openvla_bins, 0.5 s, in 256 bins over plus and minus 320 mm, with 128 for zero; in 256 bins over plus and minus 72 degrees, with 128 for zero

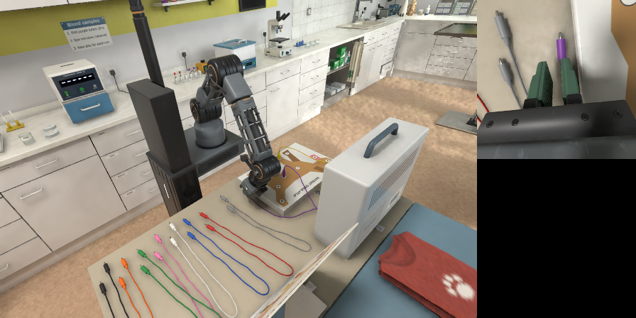R 42 124 938, -25 50 83, 76 -42 49, 15. Base. Camera 699, -8 -81 -58

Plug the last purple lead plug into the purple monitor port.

130 135 135 128 128 128 42 128 128 128
